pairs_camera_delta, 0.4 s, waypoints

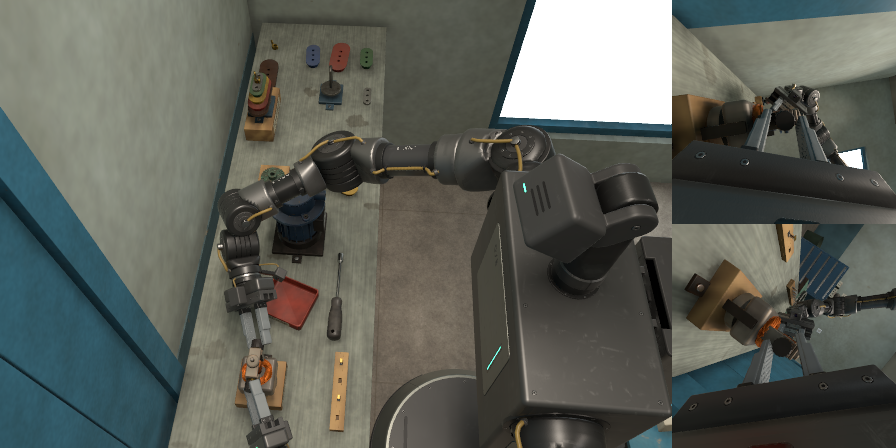R -158 240 1192, 23 95 -23, 73 -32 -60, 33. L -164 326 1141, -34 -86 38, 35 -49 -80, 35. Base. Camera 1265, -1 -55 -84

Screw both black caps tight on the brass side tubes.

R: position x=+0 y=+0 z=+1 rotation rx=+2.0 ry=-23.1 rz=+14.9 | L: position x=+0 y=-1 z=-1 rotation rx=-2.2 ry=+22.9 rz=-14.8 grip=+5 | base forward=+0 left=+0 turn_left=+0.0
